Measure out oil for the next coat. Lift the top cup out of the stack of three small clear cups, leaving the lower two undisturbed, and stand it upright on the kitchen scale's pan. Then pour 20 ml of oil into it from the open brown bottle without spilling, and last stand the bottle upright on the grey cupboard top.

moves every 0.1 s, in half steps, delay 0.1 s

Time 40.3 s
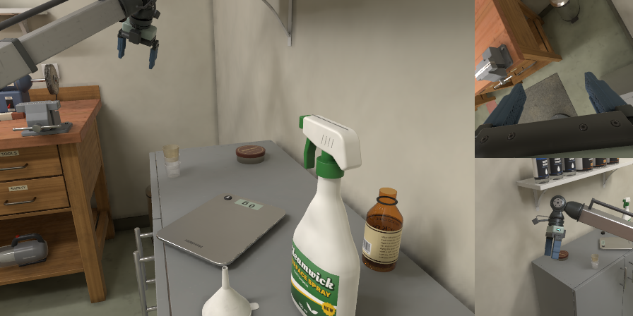C520 R415525555470587540594535494094e417485514

hold
R503504490500494498500
R508510477499484492497
R515518458498472486500
R521526443497460481500
R527532429497450477500
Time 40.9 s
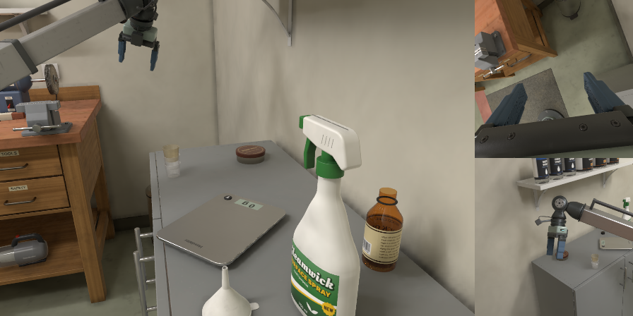C520 R417528549471589536596528508091e418486512

R528536421496444473495
R529538417496442473500
R531538418496442473500
R533538418496442471500
R533536418496442471496
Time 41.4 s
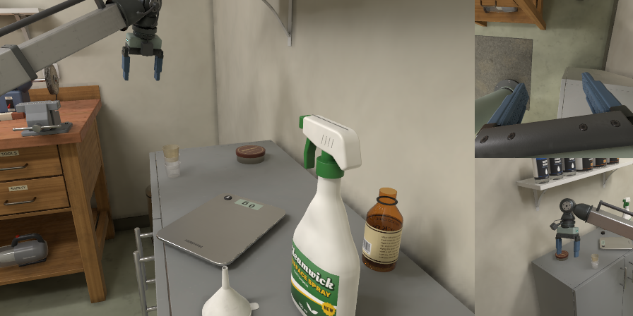C520 R425537528479596520584507554086e421491502

R532536420496442473500
R532534422496442473500
R532534422498442473500
R534534420498442471495
R534534422496442471500
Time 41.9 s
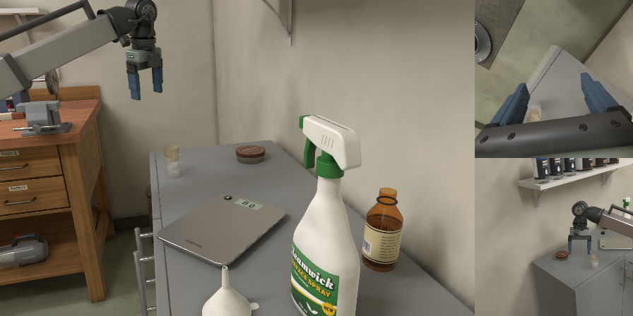C520 R434547507495599511545492589078e420498487

R532534426496444473500
R534534422496442471500
R534534422496442471496
R534534424496442471500
R534534424496442473500
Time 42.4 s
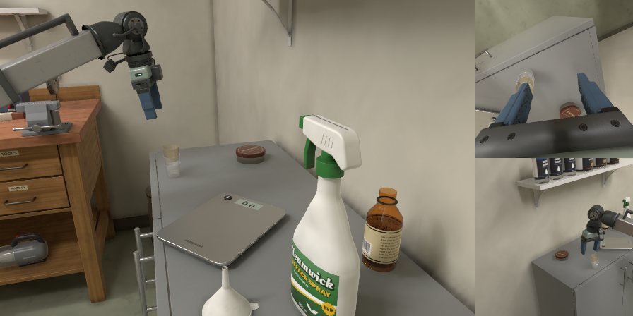C520 R443555487515598511493490599073e416507468

R531532430496444473500
R528528436496450475497
R522522449497460481500
R516516462498472486500
R509510479499482492500
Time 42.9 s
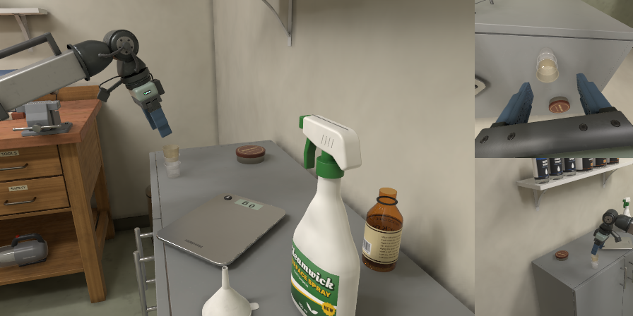C520 R450563471529594519450498587070e414516448

R503504490
hold
hold
R500504502500500500494
R505520505
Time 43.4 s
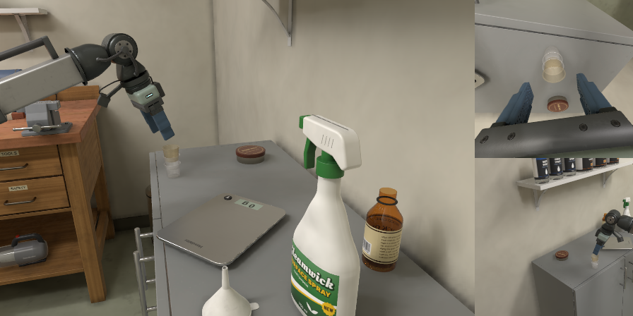C520 R451564469530593520445500584070e414518444

R511536510500500500490
R515546510
R515544510
R515542508
R511532508
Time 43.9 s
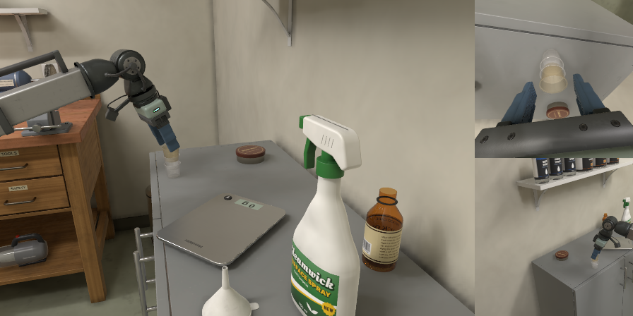C520 R454573471530593520445500583060e416526446

R505520505
R502508502500500500497
R500500500500500500497
hold
R500500500500500500497
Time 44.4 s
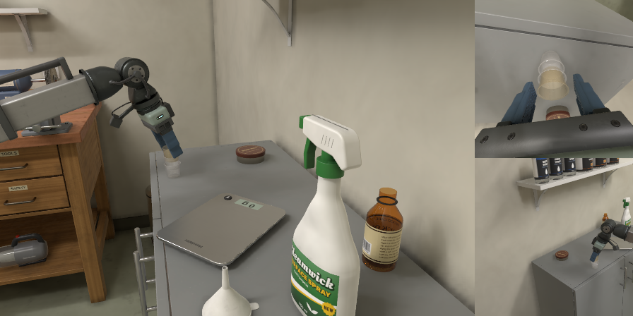C520 R455577472530593520445500584059e417529447

hold
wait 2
R500500500500500500497
R500500500500500500496
hold
R500500500500500500497
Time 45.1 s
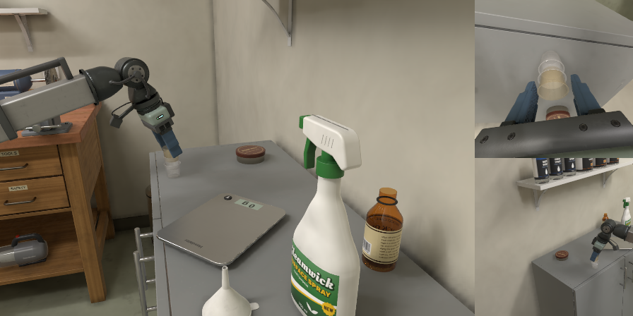C520 R455577472530593520445500584053e417529447

hold
R500500500500500500497
hold
R500500500500500500497
hold
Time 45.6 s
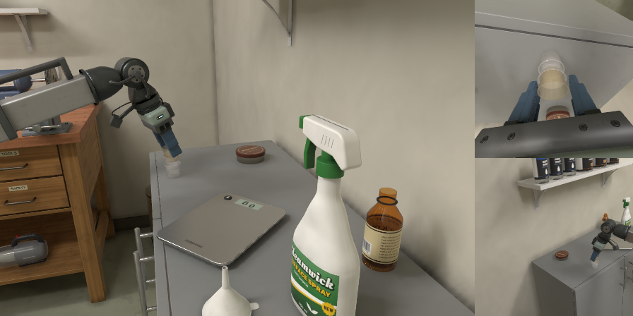C520 R455577472530593520445500584047e417529447

hold
R500494500
R500482500500500500497
R500474500500500500496
R500470500500500500509
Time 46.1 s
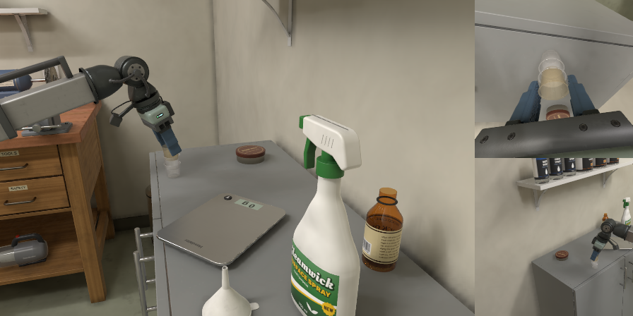C520 R455575472530593520445500584044e418527447

R500472500500500500497
R500474500500500500496
R500480500500500500509
hold
hold
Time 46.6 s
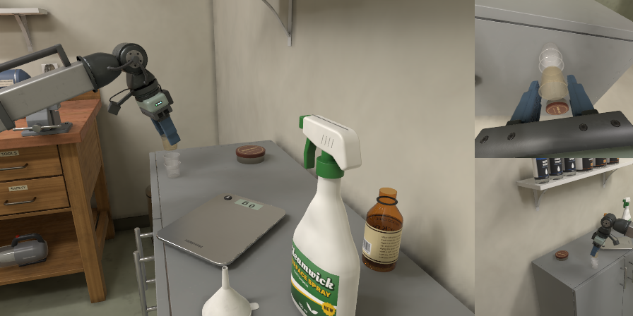C520 R455569472530593520445500584043e418522447

hold
hold
hold
hold
R509500479500504500500
R521500457500508500500
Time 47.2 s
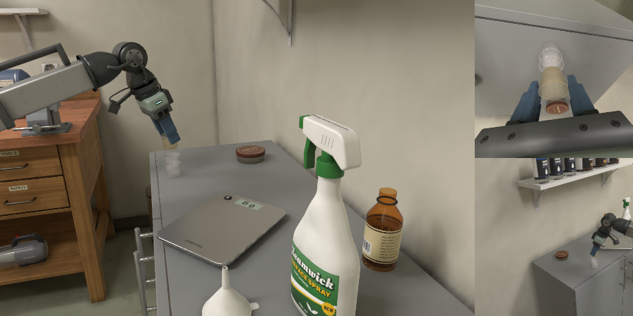C520 R455568472530593520445500584044e418522447

R533500432500510500500
R541500415500512500500
R547500406500514498500
R549500402500516498500
R550500400498516500500
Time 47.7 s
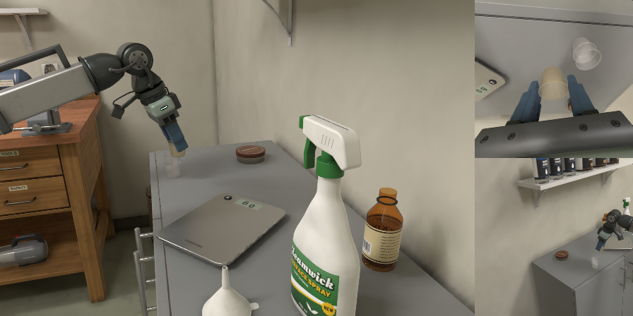C520 R464568455532593518453499588044e424522433

R550500400498516500500
R548500400500516500500
R548500400500516500500
R550500400500516500500
R550500398498516498500
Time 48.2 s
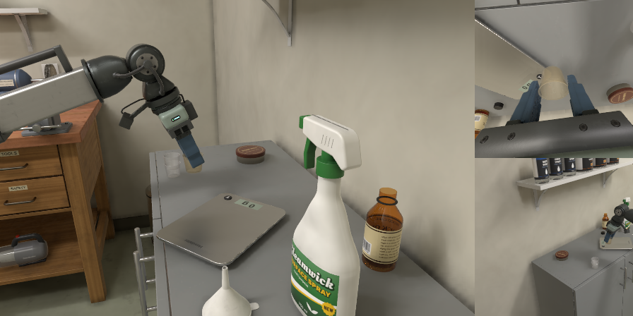C520 R477568429534593513466499594044e434522413

R548500400498514498500
R547502402500514500500
R544510412500514500500
R538520421500514500500
R527538443
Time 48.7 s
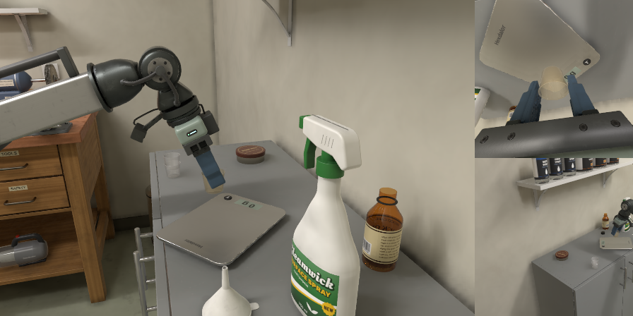C520 R489569404536593509478499598044e445523394

R515550470500504500500
R506552489
R501546496
R500534500
R500524500
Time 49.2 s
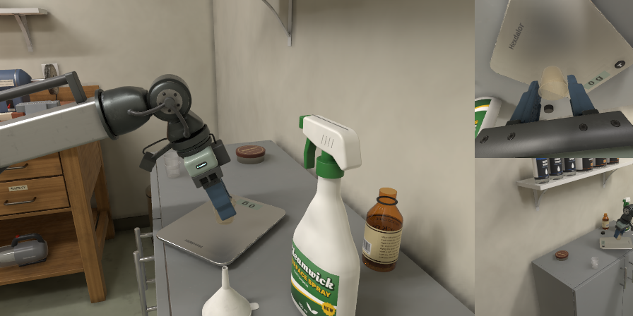C520 R493581395537593507483499599044e448533387

hold
hold
hold
R500500502500500500519
hold
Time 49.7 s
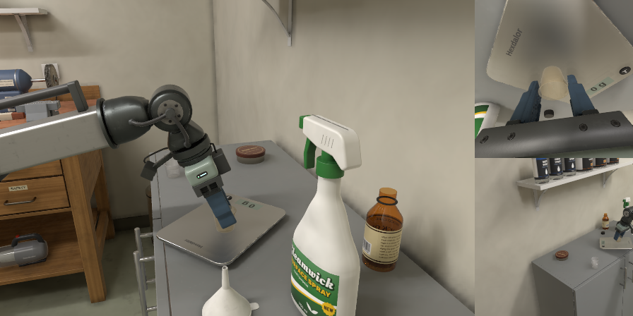C520 R493584395536593507483499598044e448535387

hold
hold
hold
hold
hold
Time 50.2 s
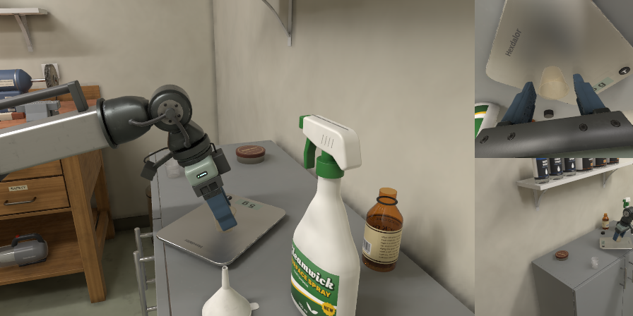C520 R493584395537593507483499598063e448535387

hold
R498494500500500500504
R492480499
R486466496500500500506
R481454495
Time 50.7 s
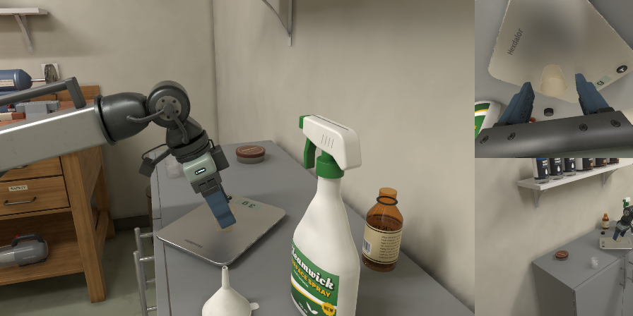C520 R492581395537593507483499598071e447534387

R482456497500500500504
R486464498
R492480499
R496490499
hold
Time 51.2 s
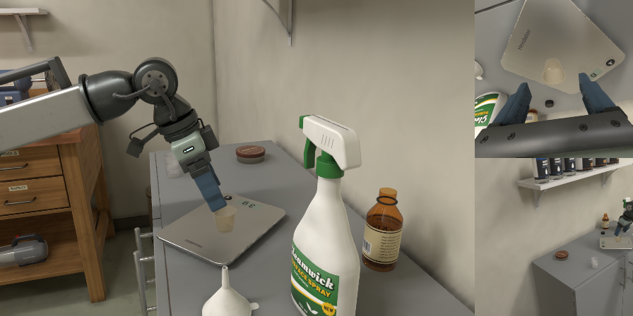C520 R489572395537593507483499598077e444526386

R500500500
hold
R502500498496498501500
R507498497487490504500
R515494494478482511503
R522492491469472516500
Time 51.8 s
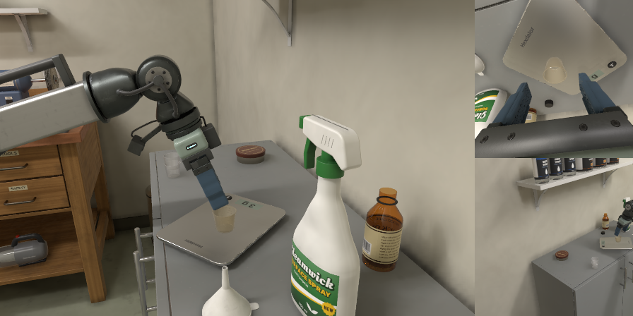C520 R489572394534594503478505597077e445525388

R528490488460466520504
R532490487454462523500
R539490486452458523504
R541490486452458523500
R543492486452458525500
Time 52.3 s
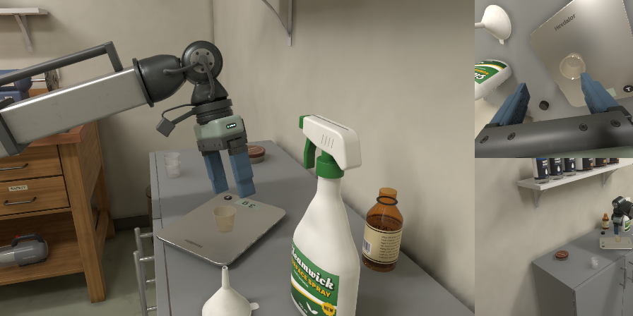C520 R498569391520595476445531578082e461521398

R547494487450458525500
R550496488452458523503
R554496488452458523500
R563498487452458525500
R568502490452458523500
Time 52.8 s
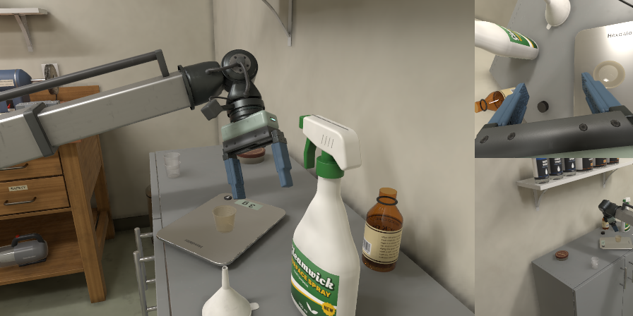C520 R511568387516581443415541534085e476526412

R576506493452458523500
R580512494450458523500
R588514495450458525500
R589518498452458525500
R587518499454460521500
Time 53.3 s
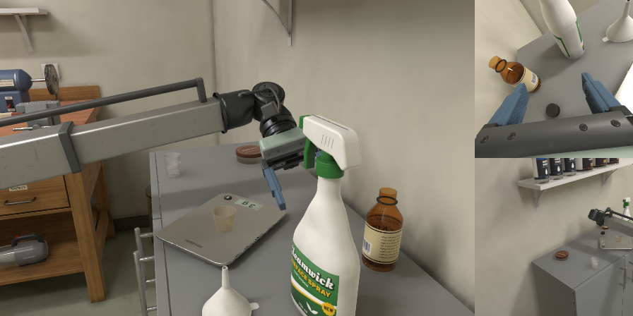C520 R531570386527555421404524484085e491540423

R581518500458462520500
R565512500467468517500
R546508501476478511500
R526504500485488506500
R512504500
